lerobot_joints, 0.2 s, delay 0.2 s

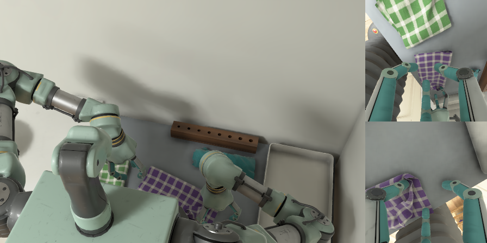R joints 43 40 -64 126 108 -136 -79, 351 -193 17, -1 -7 -100, -92 -40 4, 79, tips 0 -49 147, 39 23 147, -42 24 146. L joints 94 34 -112 125 -119 68 84, 384 79 102, 0 -24 -97, 98 18 -4, 39, tips 0 28 147, 24 -14 147, -24 -14 146. Torso joints 391. Camera -302 -239 1205, 63 15 -76, 24 -97 0
{"right_j1.pos": 43.0, "right_j2.pos": 40.4, "right_j3.pos": -64.4, "right_j4.pos": 126.4, "right_j5.pos": 107.8, "right_j6.pos": -136.3, "right_j7.pos": -78.5, "right_grip.pos": 56, "right_thumb_x.pos": 0.0, "right_thumb_y.pos": -48.7, "right_thumb_z.pos": 146.5, "right_index_x.pos": 39.5, "right_index_y.pos": 22.8, "right_index_z.pos": 146.6, "right_middle_x.pos": -42.4, "right_middle_y.pos": 23.6, "right_middle_z.pos": 146.3, "left_j1.pos": 93.9, "left_j2.pos": 34.1, "left_j3.pos": -112.4, "left_j4.pos": 125.0, "left_j5.pos": -118.6, "left_j6.pos": 68.0, "left_j7.pos": 84.0, "left_grip.pos": 28, "left_thumb_x.pos": 0.0, "left_thumb_y.pos": 27.8, "left_thumb_z.pos": 146.5, "left_index_x.pos": 24.0, "left_index_y.pos": -13.9, "left_index_z.pos": 146.7, "left_middle_x.pos": -24.0, "left_middle_y.pos": -13.8, "left_middle_z.pos": 146.5, "t1.pos": 391.1}

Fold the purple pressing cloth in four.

{"right_j1.pos": 42.8, "right_j2.pos": 40.5, "right_j3.pos": -64.1, "right_j4.pos": 125.6, "right_j5.pos": 107.5, "right_j6.pos": -136.2, "right_j7.pos": -79.5, "right_grip.pos": 65, "right_thumb_x.pos": 0.0, "right_thumb_y.pos": -54.9, "right_thumb_z.pos": 146.5, "right_index_x.pos": 42.5, "right_index_y.pos": 24.7, "right_index_z.pos": 146.6, "right_middle_x.pos": -50.2, "right_middle_y.pos": 29.6, "right_middle_z.pos": 146.2, "left_j1.pos": 93.9, "left_j2.pos": 34.1, "left_j3.pos": -112.3, "left_j4.pos": 125.0, "left_j5.pos": -118.6, "left_j6.pos": 68.0, "left_j7.pos": 84.0, "left_grip.pos": 28, "left_thumb_x.pos": 0.0, "left_thumb_y.pos": 27.1, "left_thumb_z.pos": 146.5, "left_index_x.pos": 23.9, "left_index_y.pos": -13.6, "left_index_z.pos": 146.7, "left_middle_x.pos": -23.8, "left_middle_y.pos": -14.5, "left_middle_z.pos": 146.4, "t1.pos": 390.9}
